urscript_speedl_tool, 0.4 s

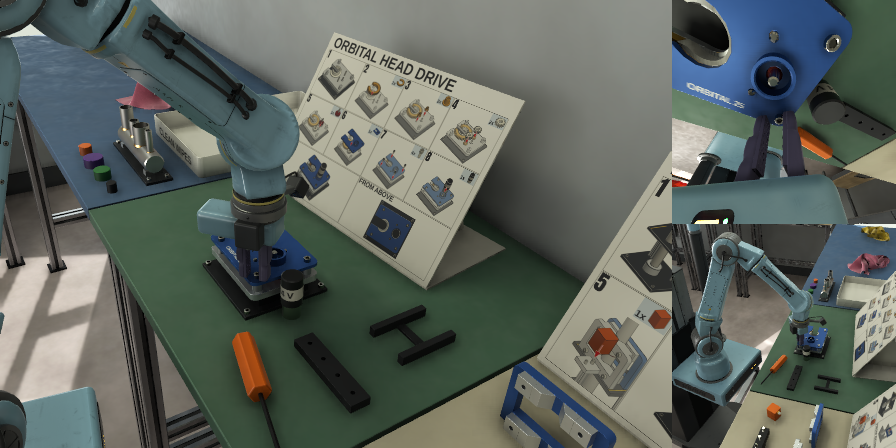R -74 475 654, 1 100 0, 96 -1 -27, 16. Base. Camera 542, 3 52 85, 100 -5 0

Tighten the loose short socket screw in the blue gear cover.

speedl(in_tool([0.007, 0.007, 0.000, 0.00, -0.01, -1.00]), a=5)
rq_move(197)
set_base([0.000, 0.000, 0.000])
